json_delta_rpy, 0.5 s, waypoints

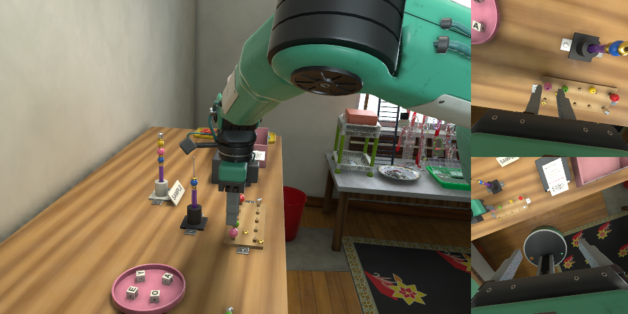R 479 -140 352, 0 0 -100, 0 -100 0, 110. L 586 136 63, 0 -1 -100, 18 -98 1, 29. Base. Camera 413 770 414, 25 -91 -33, -96 -28 5

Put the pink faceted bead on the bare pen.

{"right": {"position": {"x": 0.1, "y": 0.0, "z": -0.2}}, "left": {"position": {"x": -3.1, "y": 2.7, "z": -34.1}, "rotation": {"roll": 0.1, "pitch": 0.1, "yaw": 0.0}}, "base": {"forward": 0.2, "left": -0.1, "turn_left": 0.0}}
